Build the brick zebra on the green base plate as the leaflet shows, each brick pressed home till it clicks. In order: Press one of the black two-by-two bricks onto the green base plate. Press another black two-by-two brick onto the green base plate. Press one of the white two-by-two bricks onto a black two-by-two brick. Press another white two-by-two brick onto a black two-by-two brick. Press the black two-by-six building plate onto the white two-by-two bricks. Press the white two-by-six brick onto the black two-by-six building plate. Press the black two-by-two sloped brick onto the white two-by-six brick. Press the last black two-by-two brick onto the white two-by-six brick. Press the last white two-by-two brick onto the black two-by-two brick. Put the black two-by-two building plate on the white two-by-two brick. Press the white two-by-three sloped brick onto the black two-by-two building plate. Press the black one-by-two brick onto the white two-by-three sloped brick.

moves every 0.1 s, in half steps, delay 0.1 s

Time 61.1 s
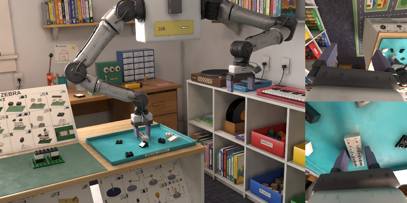C513 R480644671500600499408500462046e406562670 L594586650500600500406500467094e656522699

R500502500
hold
R500500500500500500460
R500500500500500500460
R500500500500500500460
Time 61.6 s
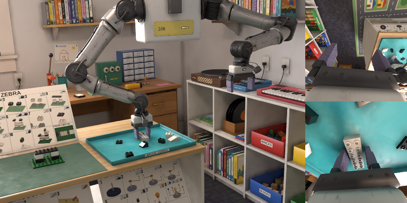C513 R480645671500600499408500462046e407563670 L594586650500600500406500467094e656522699

R500500500500500500460
hold
hold
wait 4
R500488500
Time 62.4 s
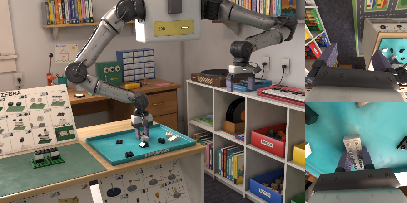C513 R480645671500600499408500462031e407563670 L594586650500600500406500467094e656522699

R496472499500502500500
R480456489500510500500
R462448476501518499500
R440452461500526500500
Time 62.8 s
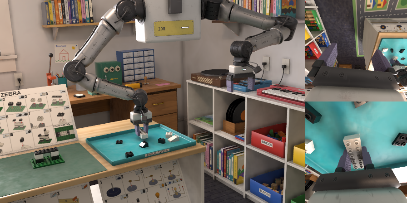C513 R478640670500600499406500465031e404560669 L594586650500600500406500467094e656522699

R423464453501532501500
R416478448500536500500
R413486445500536500500
R413490445500534500500
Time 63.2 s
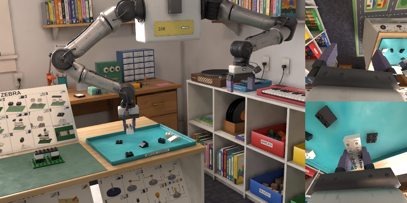C513 R463631660500600500401500487031e392545667 L594586650500600500406500467094e656522699

R414492444500534500500
R413492445500534500500
R413492445500534500500
R411492444500536500500
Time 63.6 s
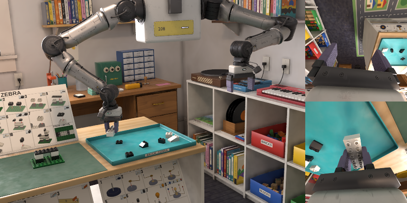C513 R444629648500600500401500513031e384530665 L594586650500600500406500467094e656522699

R411492444500536500500
R413492445499534501500
R413492445499534501500
R413492445500534500500
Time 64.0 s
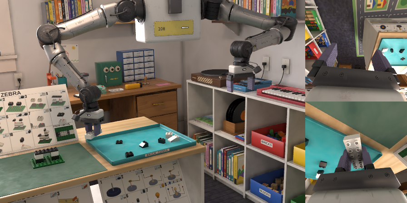C513 R425628636500600500408500539031e380519664 L594586650500600500406500467094e656522699

R413492445500534500500
R413492445500534500500
R413494445500536500500
R413496445500536500500
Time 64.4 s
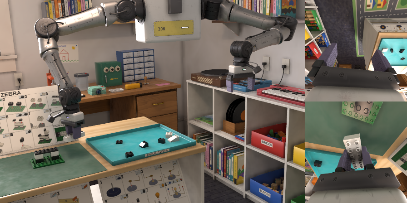C513 R405626624500600500422500562031e379513663 L594586650500600500406500467094e656522699

R414498447499534501500
R421506451499534501500
R434514458500534500500
R458522474500528500500
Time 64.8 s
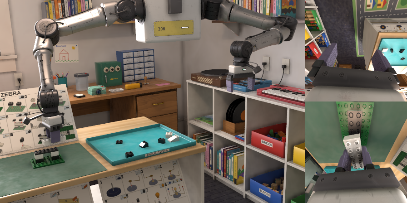C513 R387626613500600500441500581031e380515662 L594586650500600500406500467094e656522699

R480524489500522503500
R496518499501512501500
R500510500500504500500
R499504499
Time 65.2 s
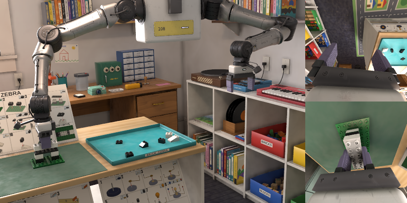C513 R381630609500600500455500589031e382521661 L594586650500600500406500467094e656522699

hold
hold
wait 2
R501502501
R501506501
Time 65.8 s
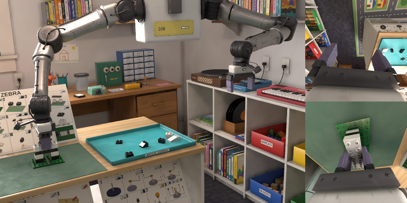C513 R381631609500600500455500589031e382522661 L594586650500600500406500467094e656522699

R500508500
R500508497
R503514500
R506520506
